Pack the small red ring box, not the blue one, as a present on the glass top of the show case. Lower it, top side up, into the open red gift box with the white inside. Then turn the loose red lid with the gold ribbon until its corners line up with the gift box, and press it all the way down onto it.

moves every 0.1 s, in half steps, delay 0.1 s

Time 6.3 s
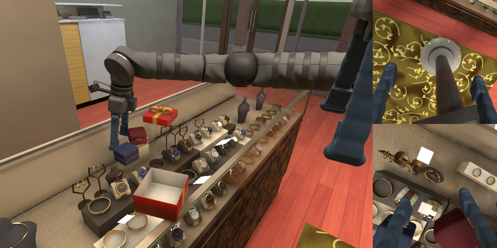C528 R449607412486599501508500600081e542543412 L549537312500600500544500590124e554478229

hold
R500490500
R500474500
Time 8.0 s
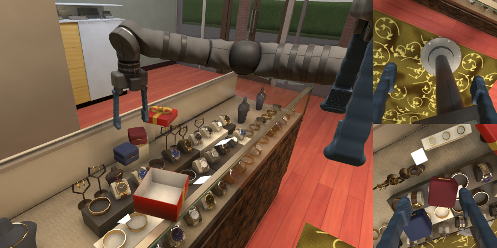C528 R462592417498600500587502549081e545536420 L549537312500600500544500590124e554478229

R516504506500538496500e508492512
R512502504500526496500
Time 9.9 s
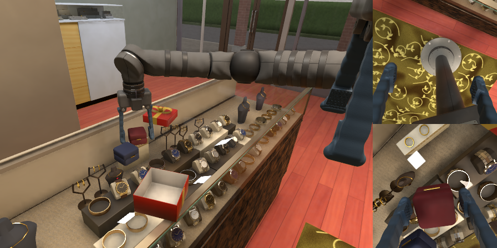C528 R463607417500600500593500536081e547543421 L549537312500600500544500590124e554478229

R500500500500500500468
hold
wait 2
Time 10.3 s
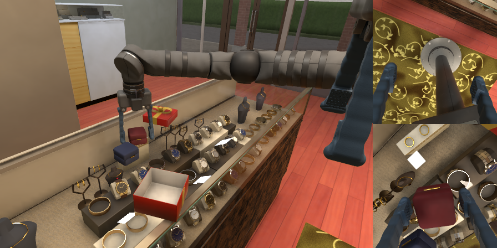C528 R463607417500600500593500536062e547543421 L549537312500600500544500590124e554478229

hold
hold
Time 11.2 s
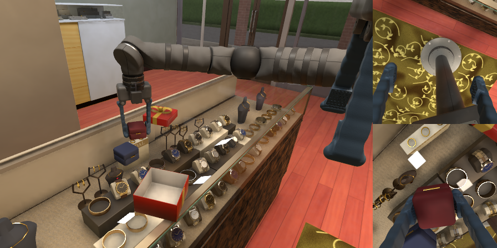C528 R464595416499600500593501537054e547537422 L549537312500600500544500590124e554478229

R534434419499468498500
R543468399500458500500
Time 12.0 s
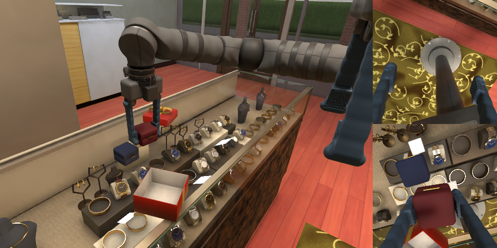C528 R478588381500600501564500577054e549536424 L549537312500600500544500590124e554478229

R549506379499450498500
R550506381499452498500
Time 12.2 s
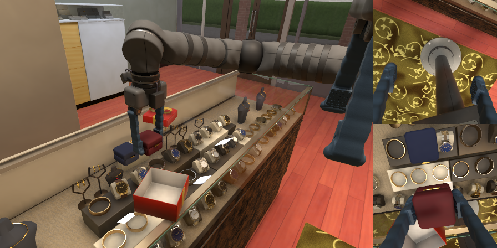C528 R481589374500600501556500583054e547536422 L549537312500600500544500590124e554478229

R546506390499456498500
R542504402499460498500
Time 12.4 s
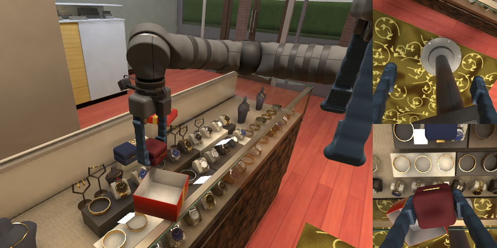C528 R485589364500600501544499590054e545536419 L549537312500600500544500590124e554478229

R530504424497468499500
R522502446498478501500
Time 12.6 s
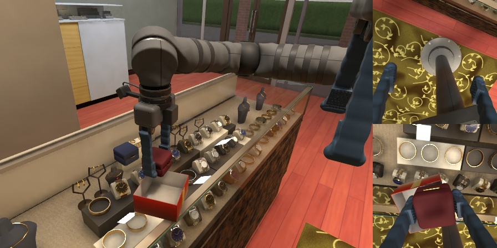C528 R489590355500600500531499595054e544537417 L549537312500600500544500590124e554478229

R513502468
R508500486500494500500
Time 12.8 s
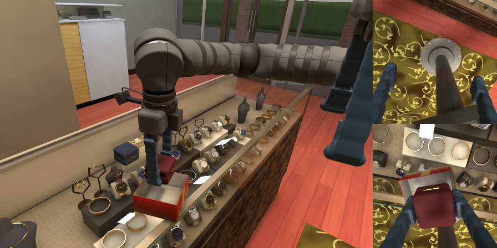C528 R491590351500600500527500596054e543537416 L549537312500600500544500590124e554478229

hold
R500500500
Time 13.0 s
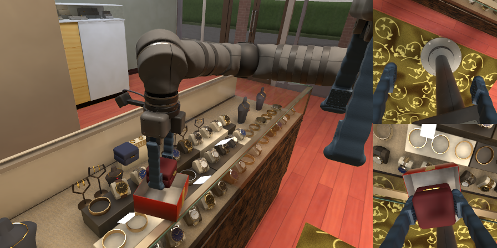C528 R491590351500600500526500597054e543537415 L549537312500600500544500590124e554478229

hold
hold
R500506500
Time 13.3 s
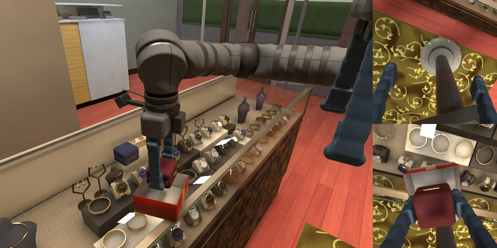C528 R491590351500600500526500597054e543537415 L549537312500600500544500590124e554478229

R502516499
R502532499
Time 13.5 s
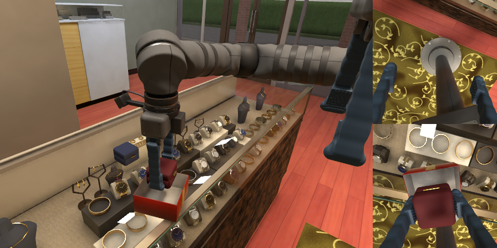C528 R491591351500600500526500597054e543537415 L549537312500600500544500590124e554478229

R502544499
R500556500
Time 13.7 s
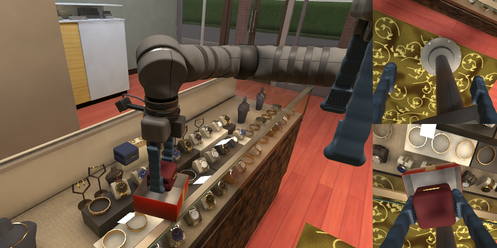C528 R491595351500600500526500597054e543539415 L549537312500600500544500590124e554478229

R500560500
R500556500
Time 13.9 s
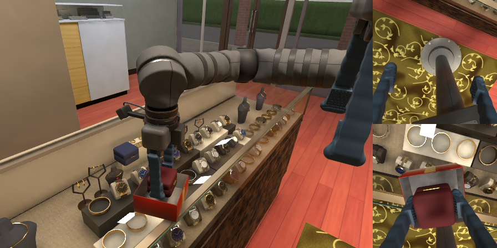C528 R491599351500600500526500597054e543542415 L549537312500600500544500590124e554478229

R500546500
R500534500
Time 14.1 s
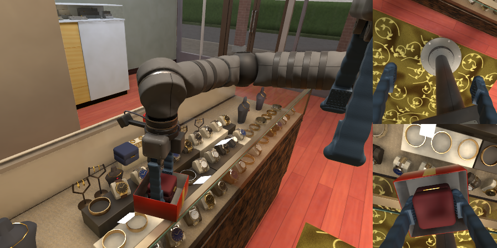C528 R491604351500600500526500597054e544544415 L549537312500600500544500590124e554478229

R500522500
R500514500
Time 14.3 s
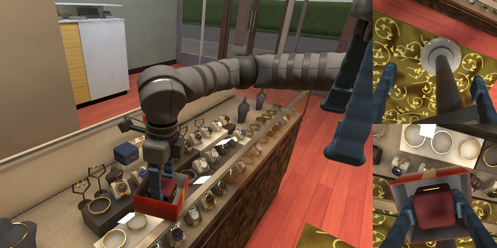C528 R491606351500600500526500597054e544546415 L549537312500600500544500590124e554478229

R500506500
hold
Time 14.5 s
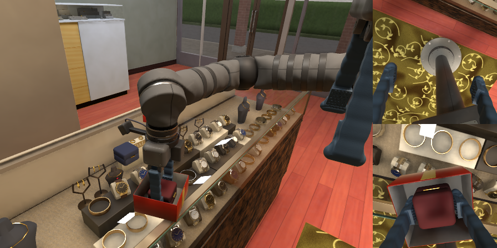C528 R491606351500600500526500597054e544546415 L549537312500600500544500590124e554478229

hold
R500502500500502500510
R500502500500502500505
hold
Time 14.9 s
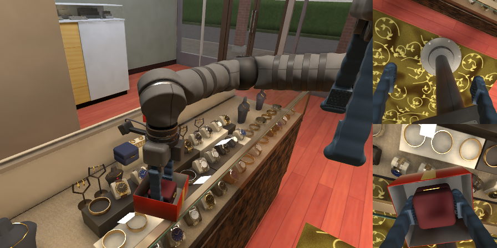C528 R491606351500600500526500596054e544546415 L549537312500600500544500590124e554478229

hold
hold
hold
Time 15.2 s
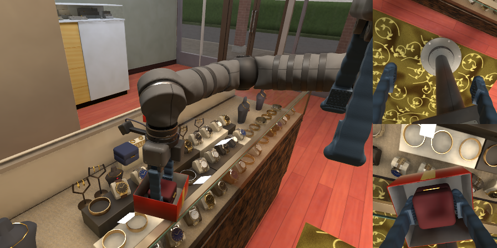C528 R491606351500600500527500596054e544546415 L549537312500600500544500590124e554478229

hold
hold
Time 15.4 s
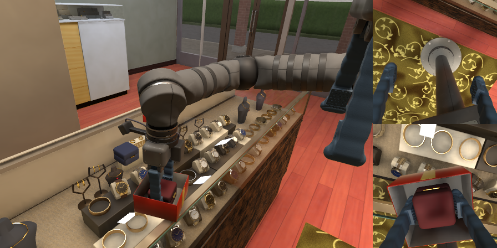C528 R491606351500600500527500596060e544546415 L549537312500600500544500590124e554478229

R500492500
R500480500
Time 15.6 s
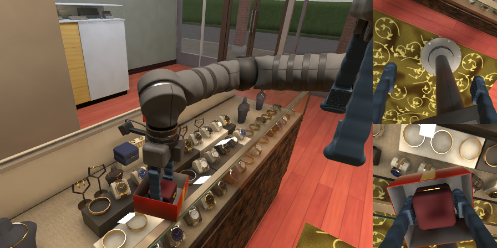C528 R491606351500600500527500596060e544546415 L549537312500600500544500590124e554478229

R500456500
R500430500
